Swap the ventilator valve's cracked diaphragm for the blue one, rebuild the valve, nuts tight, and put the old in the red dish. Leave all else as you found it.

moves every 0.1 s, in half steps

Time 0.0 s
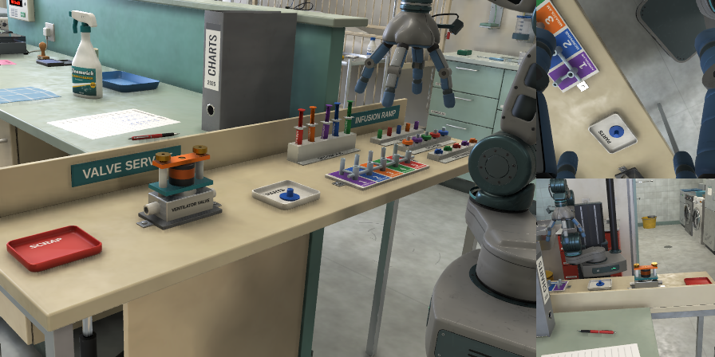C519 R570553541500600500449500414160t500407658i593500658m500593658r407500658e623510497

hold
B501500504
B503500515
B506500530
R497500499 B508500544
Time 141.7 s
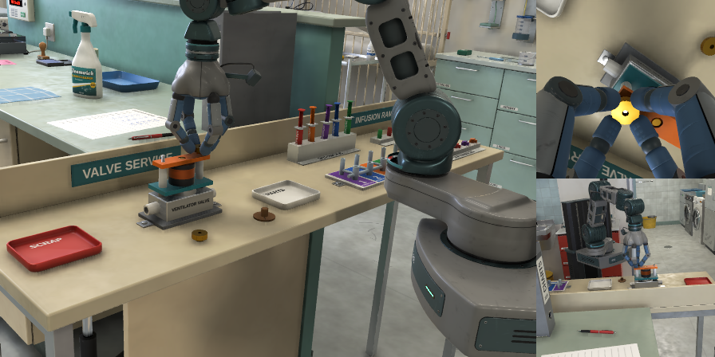C519 R471579512500600500417500444021t500480656i520500656m500520656r480500656e540498499

R500498500498622501500
R500500500500620500500
R502500499500620500500e498498496
R502498499500622500500
R500498500500622500500
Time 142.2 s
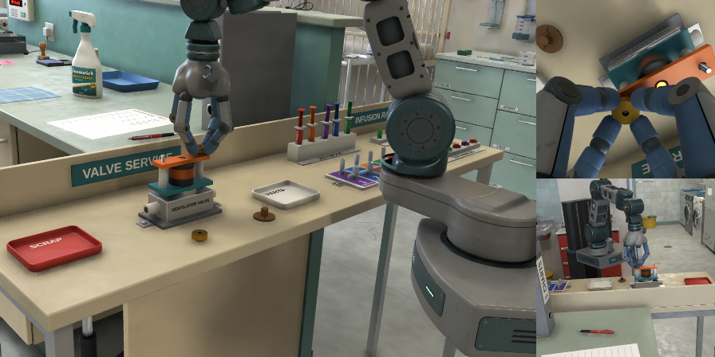C519 R471579513500600500420500560021t500480656i520500656m500520656r480500656e539497497

R500500500500620500500
R502498499500620500500
R502498499500620500500
R500500500500622500500
R500498500500622500500e498498492
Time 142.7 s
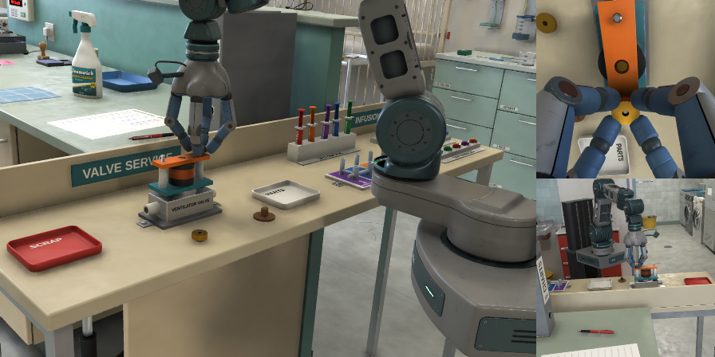C519 R471579513500600500519500598021t500480656i520500656m500520656r480500656e538496493

R500498500500620500500
R500498500500620500500
R499498498501622502500t500508496i486499493m500487494r514499493
R499498498501622502500t500503499i495500498m500496498r505500498
R500496500500604500500t500499500i501500500m500501500r499500500
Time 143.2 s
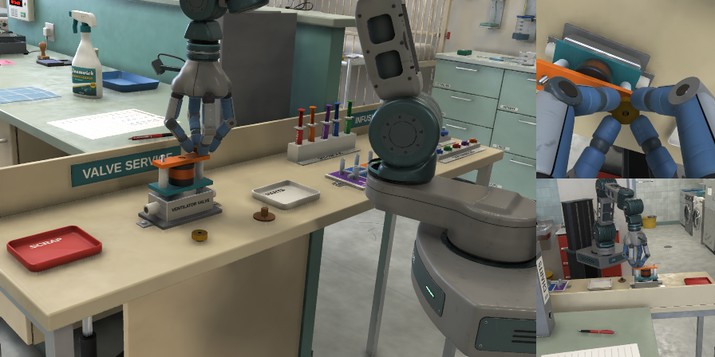C519 R471579512499600500597501525022t500479656i520500656m500520656r480500656e537495490

R500496500500520500500t500497500i503500500m500503500r497500500
R500496500502432499500t500495500i505500500m500504500r495500500e506502513
R502498499502388499500t500492500i508500500m500508500r492500500
R500500500500378500500t500494501r493500501
R500500500500378500500t500496501
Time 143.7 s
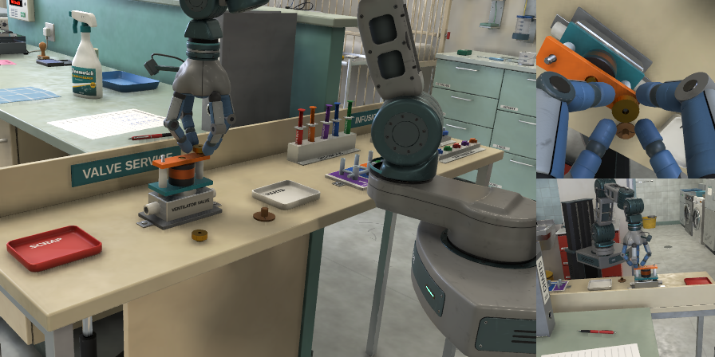C519 R471578512500600500574500568037t500472656i528500657m500528657r472500657e538495492

R500500500500380500500t500498501m500502501
R500500500499380498500
R500500500499378498500r499500500
R500500500500380500500
R500500500500380500500i500500501e507504519
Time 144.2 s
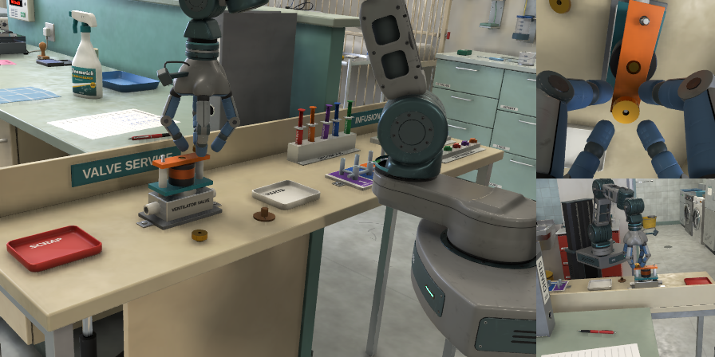C519 R471578512500600500471500596041t500470657i530500657m500530658r470500657e539496495

R500500500500380500500
R501500502500380500500
R500500500500378500500
R500500500499378498500
R500500500499380498500
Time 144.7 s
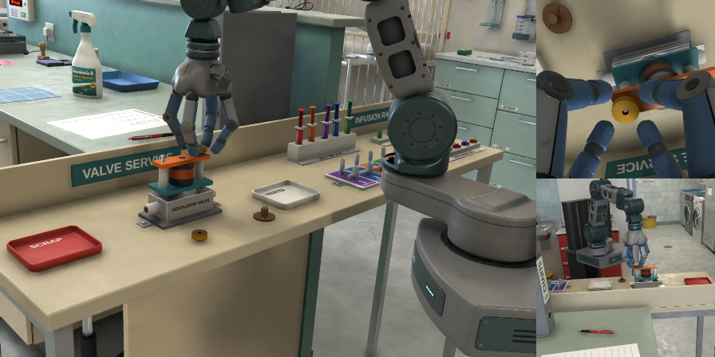C519 R471578512500600500401500515041t500470657i530500658m500530658r470500657e540497498

R500500500500380500500
R499500498500380500500
R500500500500380500500
R500500500500380500500
R500500500500380500500e505508511
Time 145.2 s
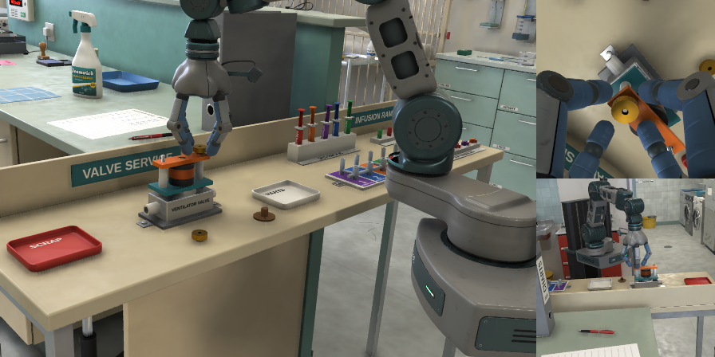C519 R471578512500600500443500418041t500470657i530500658m500530658r470500657e540498500

R500498500500378500500
R503500501500378500500
R500500500500380500500
R499500498500380500500t500506500i493500500m500493500r505500500
R500500500500380500500t500512500i488500500m500488500r511500500
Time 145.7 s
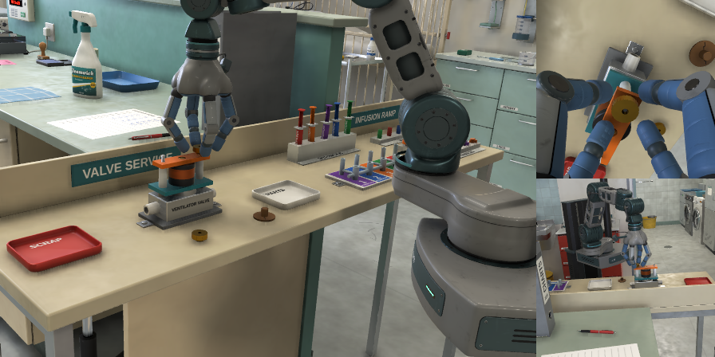C519 R471578512500600500549500413039t500471657i529500658m500529658r470500657e541500502

R500502500500388500500r511500500
R500502500500428500500t500505500i494500499m500494499r505500500
Rm500498499r502500500
Rt500506497i491500495m500490495r508500496
Rt500512494i483500491m500483491r515500492
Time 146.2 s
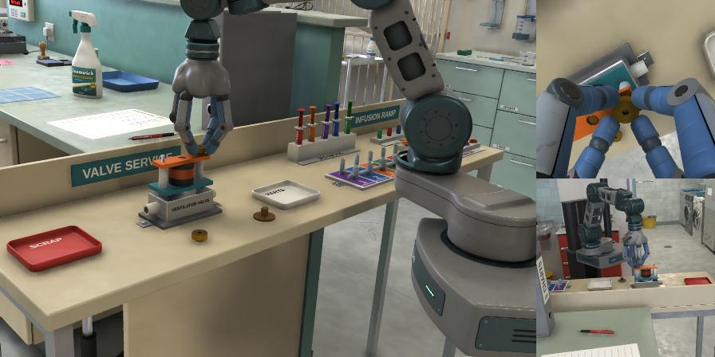C519 R471578512500600500587500451023t500479658i521500658m500521658r479500658e541500502

R500500500500508500500i484500492m500484492
R500500500500550500500t500510495
R500500500500594500500e502500499
R500500500500616500500t500511495i483500492m500483492r514500493
R500500500500620500500t500512494i481500491m500481491r516500492
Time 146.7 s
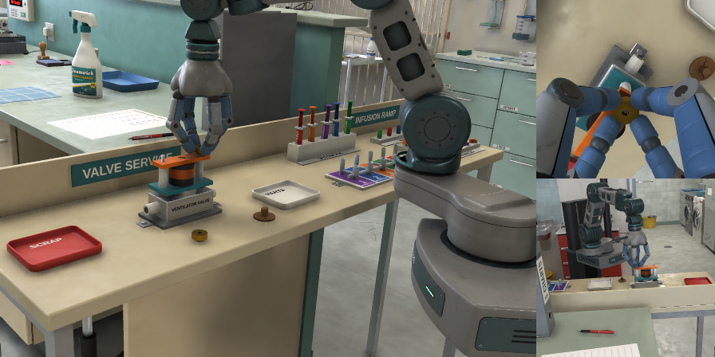C519 R471578512500600500556500417021t500480657i520500657m500520657r480500657e541500502

R500500500500622500500t500514493i480500489m500479489r519500490
R500500500500622500500i479500489
R500500500500622500500
R500500500500620500500e499498498
R500500500500620500500
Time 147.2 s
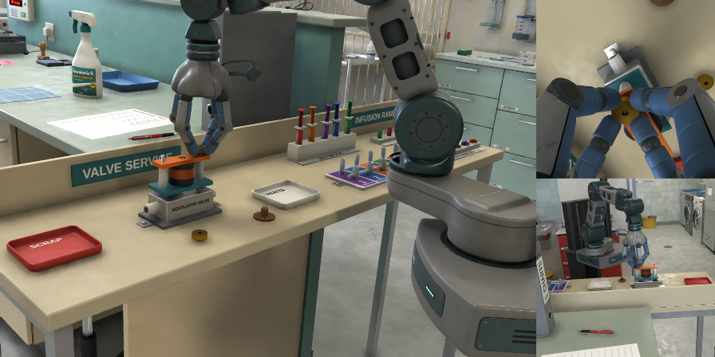C519 R471579512500600500440500420020t500480657i519500657m500520657r480500657e540499500

R500500500500622500500
R500500500500622500500
R500500500500620500500
R500500500500620500500
R500500500499622498500
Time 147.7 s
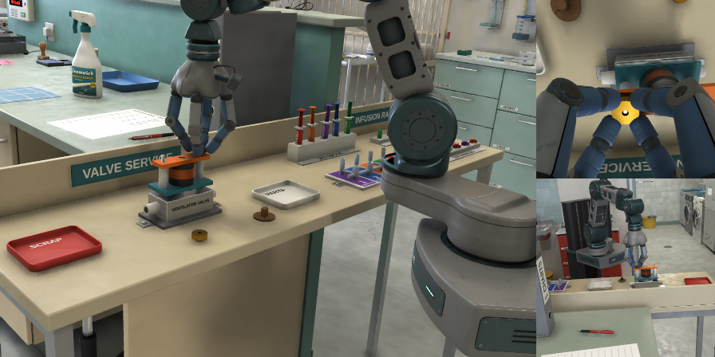C519 R471579512500600500402500519020t500480657i519500657m500520657r480500657e540497498

R500500500500622500500e498498496
R500500500500620500500
R502500499500620500500
R500500500500622500500
R502500499500622500500
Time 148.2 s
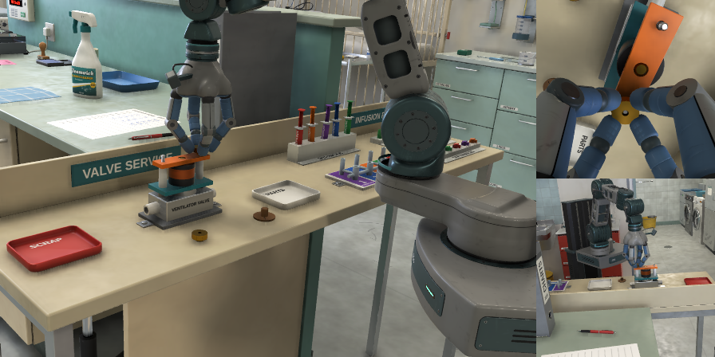C519 R470579512500600500475500597020t500480657i519500657m500520657r480500657e539496496

R502500499500620500500
R502500499500620500500
R502498499500620500500
R502498499500620500500e498500490
R502498499500622500500t500510495i484500492m500484492r514500493
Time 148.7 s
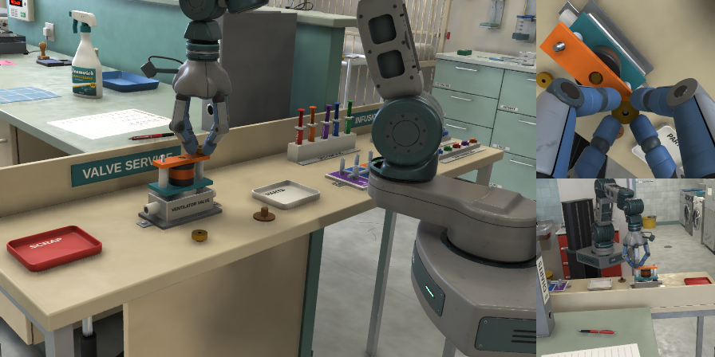C519 R471579513500600500576500565020t500480657i519500657m500520657r480500657e538495492

R502498499500622500500t500503499i495500498m500494498r505500498
R499498498500604500500t500499500i501500500m500501500r499500500
R499498498500520500500t500497500i503500500m500503500r497500500
R500498500500432500500t500495500i505500500m500505500r495500500
R500498500500388500500t500491500i510500499m500510499r490500500
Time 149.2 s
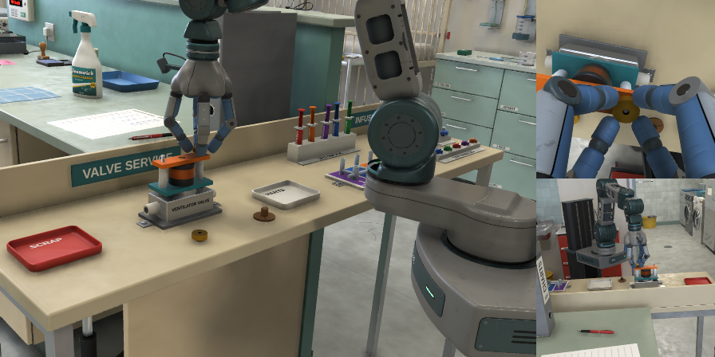C519 R471578512500600500596500529027t500477657i523500658m500523658r477500657e537495490

R500498500500380500500r493500500e507502521
R500500500500378500500i505500500m500505500
R501500502500378500500
R500500500500380500500
R500500500500380500500
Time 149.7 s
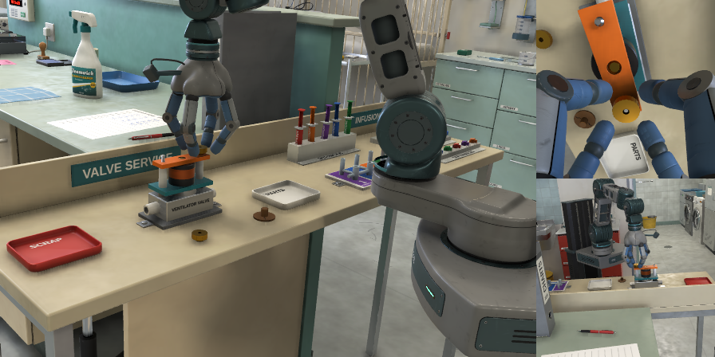C519 R471578512500600500515500599042t500469657i531500657m500531657r470500657e538496494

R500500500500380500500r499500501
R500500500500378500500
R500500500500378500500
R500500500499380498500e504508518
R500500500499380498500
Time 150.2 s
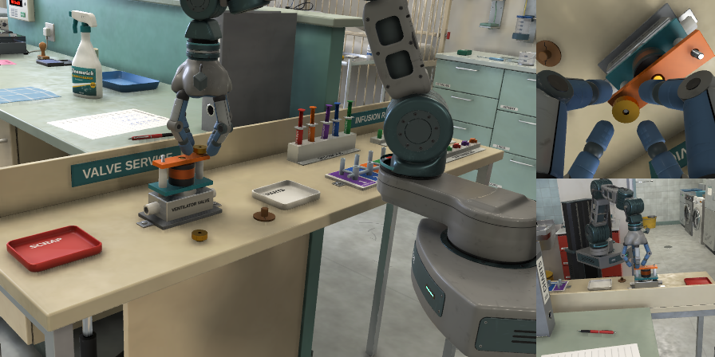C519 R471578512500600500418500557042t500469657i531500657m500530657r469500658e539497497

R500500500500380500500
R499500498500380500500
R499500498500380500500
R501500502500380500500
R501500502500378500500
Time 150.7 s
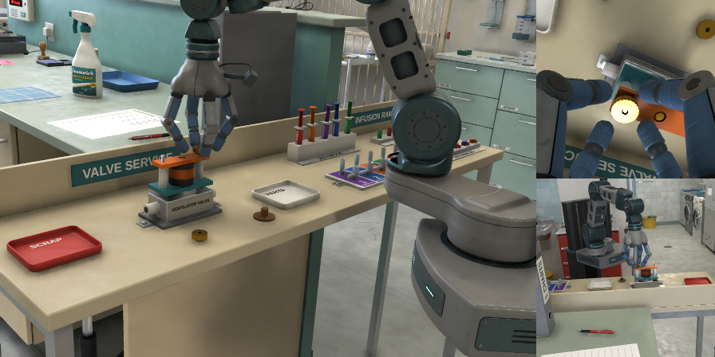C519 R471578512500600500413500451042t500469657i531500657m500530657r469500658e540498499

R500500500500378500500
R499500498500380500500
R500500500500380500500
R500502500500388500500
R500502500500430500500
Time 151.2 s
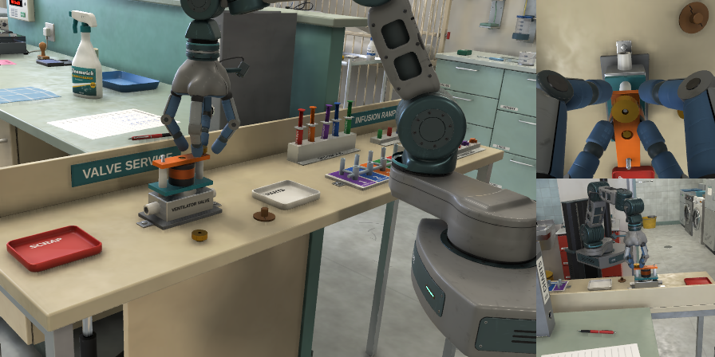C519 R471578512500600500505500400042t500469657i531500657m500530657r469500658e540499501

R500500500500474500500
hold
hold
Rt500506500i494500500m500494500r507500500
Rt500512500i488500500m500488500r513500500
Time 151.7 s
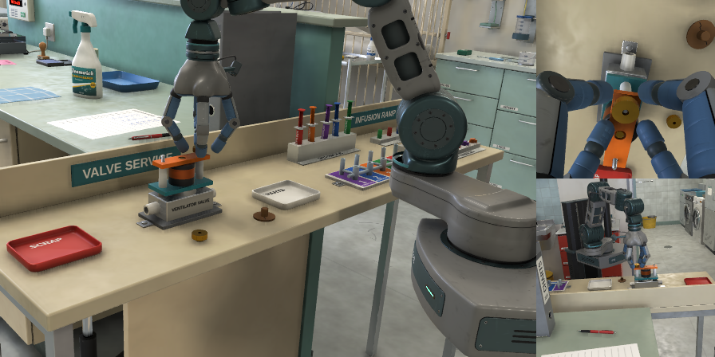C519 R471578512500600500516500401037t500472657i528500658m500528658r472500658e540499501

Rt500512500i488500500
Rt500508497i487500495m500486495r514500494
Rt500519489i470500482m500470482r530500481
Rt500529480i457500466m500457466r544500465
R500500500
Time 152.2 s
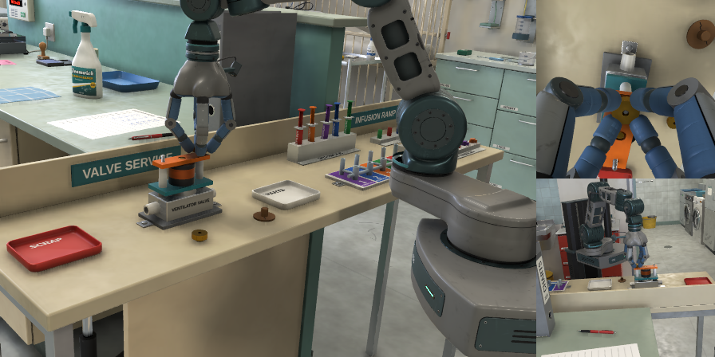C519 R471579512500600500516500401020t500481656i519500656m500519656r481500657e540499501

Rt500530480i456500463m500456463r545500463
Rt500530479i455500462m500455462r545500461
hold
R500498500500508500500
R500498500500548500500e503502501
R502500499502594499500
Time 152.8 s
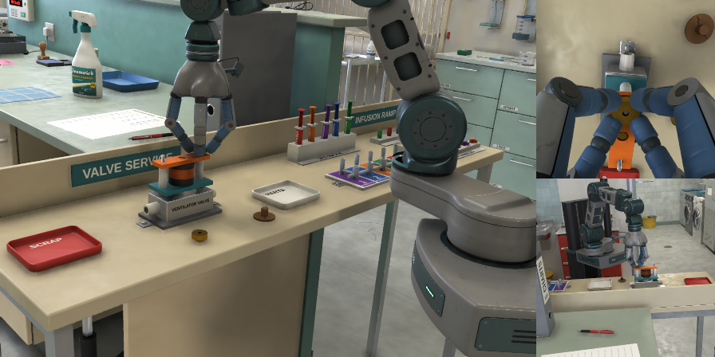C519 R471579513500600500501500400019t500481655i519500656m500519656r481500656e540500501

R502500499502616499500
R500500500500622500500
R500500500500622500500
R500500500500620500500e498498496
R500500500500620500500
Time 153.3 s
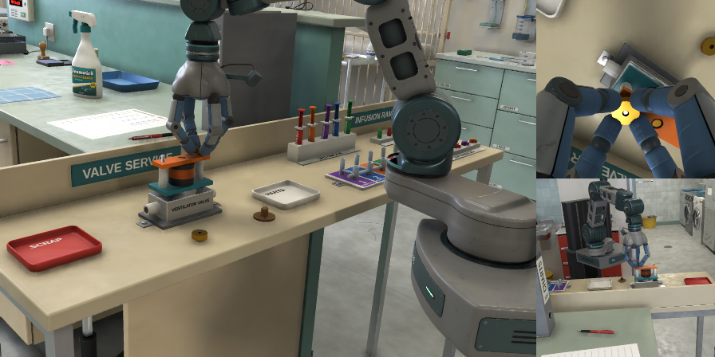C519 R471579512500600500411500454019t500481655i519500656m500519656r481500656e540498500

R500500500500620500500
R500500500499622498500
R500500500500622500500
R500500500500620500500
R500500500500620500500e496498495
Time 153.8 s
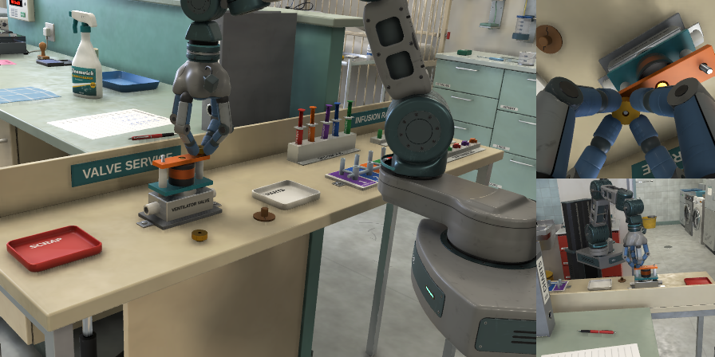C519 R471579512499600500420500560019t500481655i519500656m500519656r481500656e539497497

R500500500499622498500
R500500500500622500500
R500500500500622500500
R500500500500620500500
R500500500500620500500
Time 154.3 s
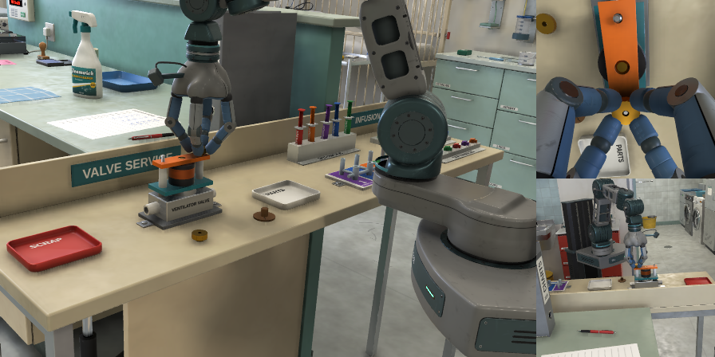C519 R471579512500600500519500598019t500481655i519500656m500519656r481500656e538496494

R500500500500622500500e497498493
R500500500500622500500
R500500500500620500500
R500500500500622500500
R500500500500614500500t500529481i455500461m500455461
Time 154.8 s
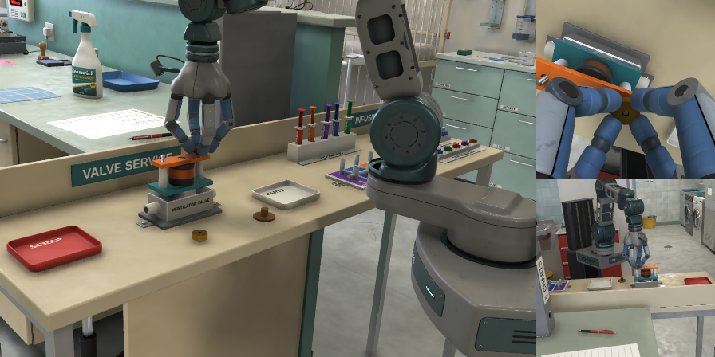C519 R471579512500600500593500537019t500481655i519500656m500519656r481500656e537495491

R502500499500572500500
R502500499500528500500
hold
hold
Rt500523486i463500473m500463473r536500474
Rt500508496i486500493m500486493r514500493
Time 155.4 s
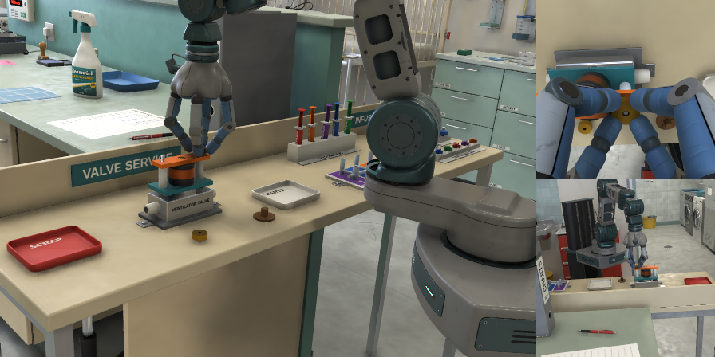C519 R471579512500600500600500496019t500481655i519500656m500519656r481500656e536495489

Rt500499500i501500500m500501500r499500500
Rt500497500i503500500m500503500r497500500
Rt500496500i505500500m500505500r495500500
Rt500491501i509500500m500509500r490500500
Rt500490501
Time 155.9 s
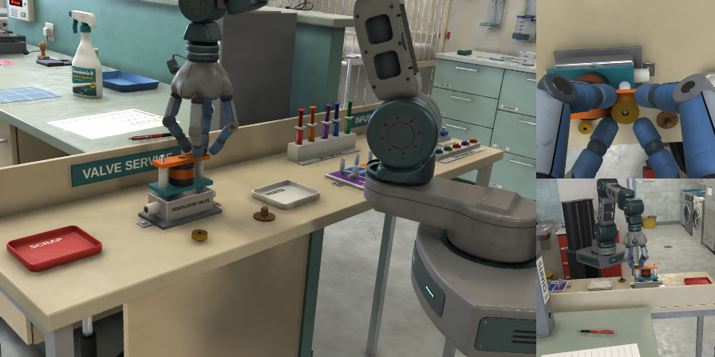C519 R471579512500600500600500494034t500473656i527500657m500526657r474500657e536495489

Rt500494502m500506501r494500501
R498498501t500499501
R500484500
R501466497500494500500m500499500r501500500
R500458487501468502500i499500501m500500501
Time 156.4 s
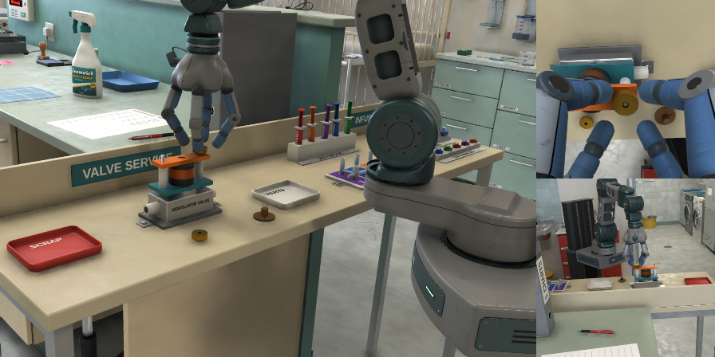C519 R471574512500600500600500499041t500470658i531500657m500530657r470500657e537495489

R502460477500438500500m500500501
R504474467500410500500m500501500e517496503
R504492461500394500500m500500499
R507506459500388500500
R506514455499386498500
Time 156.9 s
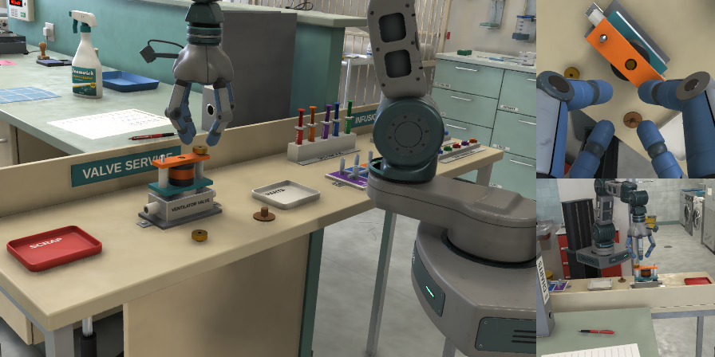C519 R472571502500600500563500577041t500470658i530500658m500530657r470500657e542494488

R506518455499386498500
R505524458500386500500
R506526460498386501500
R507530457498386501500
R507534457500386500500e500504504
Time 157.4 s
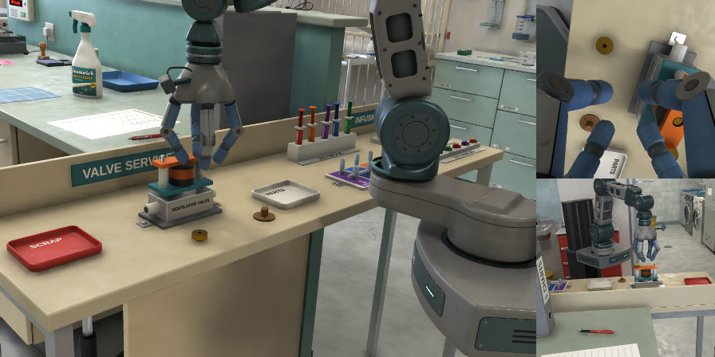C519 R473578491500600500463500593041t500470658i530500658m500530657r470500657e543494487

R505538458500386500500
R506542460499386498500
R506546460500388500500
R505552463500398500500
R504554467500412500500
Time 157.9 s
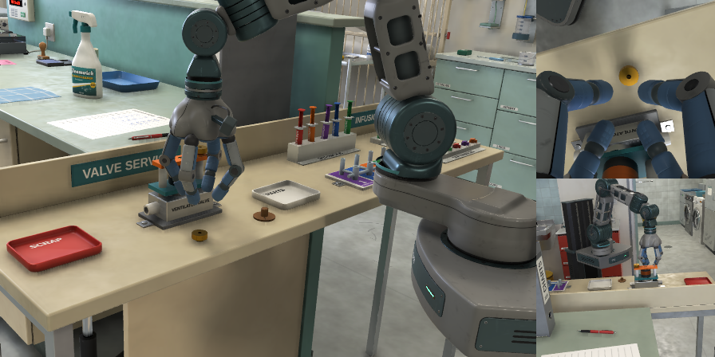C519 R475591480500600500402500519041t500470658i530500658m500530657r470500657e540495486

R503550479498444501500
R502538490498476501500
R502520499500494500500
hold
R500500500500500500500
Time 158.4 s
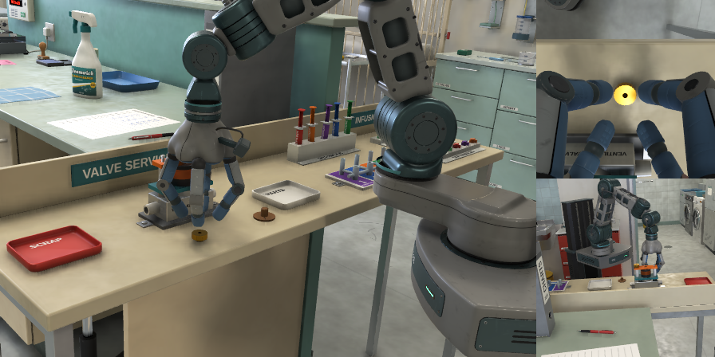C519 R475598478500600500400500500041t500470658i530500658m500530657r470500657e537497485

hold
R500502500
R498510501
R499522503
R499534503
R501542502
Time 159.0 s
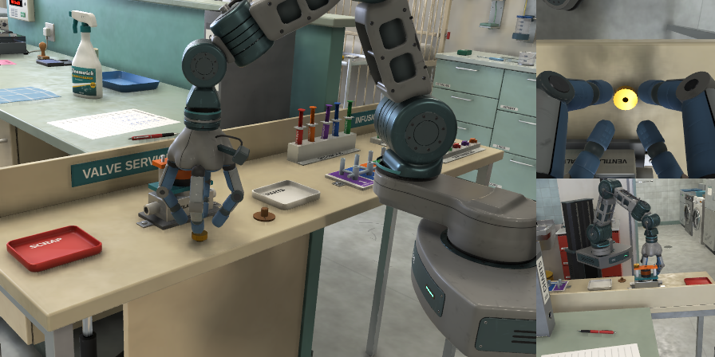C519 R475602478500600500400500500041t500470658i530500658m500530657r470500657e535498485

R500534500
R500520500t500506500i493500499m500495500r506500500
R500510500t500512500i488500499m500489500r512500500
Ri492500500m500489500
Rt500506500i495500500m500496500r505500500
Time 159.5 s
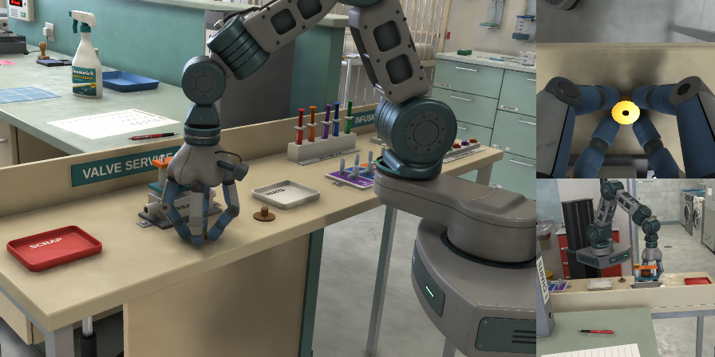C519 R475607478500600500400500500024t500479658i522500657m500522657r479500658e532499485

Ri499500500
Rt500506497i491500496m500492496r509500496
Rt500511494i483500491m500483492r517500491
R500498500t500515492i478500488m500478489r522500488
R500484500500496500500
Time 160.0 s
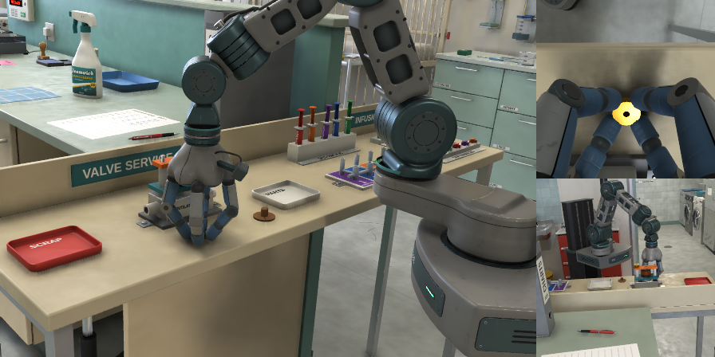C519 R475607478500600500400500500020t500481657i520500657m500521657r480500657e532499485

R497466504500488500500t500513493
R492448511500460500500
R483436517500428500500
R477434522500404500500
R474436525500392500500
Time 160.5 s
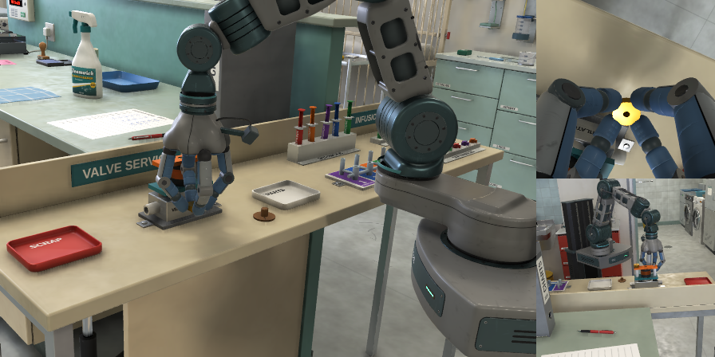C519 R472594482500600500411500454020t500481657i520500657m500521657r481500657e537497487

R472442526500388500500
R473448528502388499500
R472452526502386499500e490512516
R474454525500386500500
R475458527500386500500
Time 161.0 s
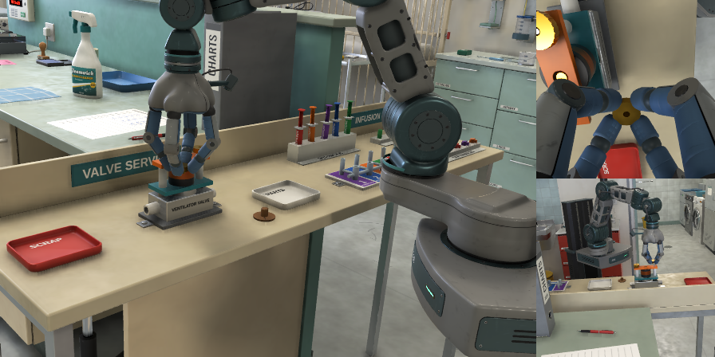C519 R465579489500600500496500400020t500481657i520500657m500521657r481500657e535499491

R472462526500386500500
R472466524500386500500
R474472525500388500500
R476482524501394502500
R479494521501406502500
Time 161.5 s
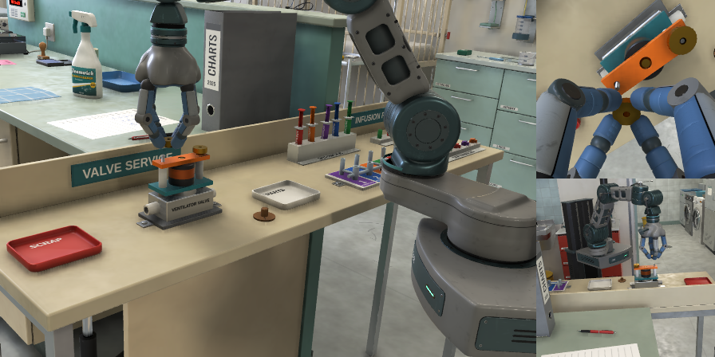C519 R458571495500600500578500438020t500481657i520500657m500521657r481500657e530502493

R485510516500438500500
R493520508500470500500
R498516501
hold
hold
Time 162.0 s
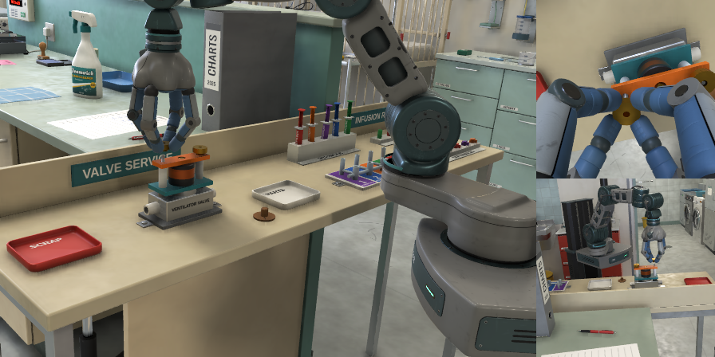C519 R456574498500600500596500472020t500481657i520500657m500521657r481500657e528504494

hold
R498508501t500512494i480501489m500479489r521501489
R498518501
R500522500
R500520500500508500500
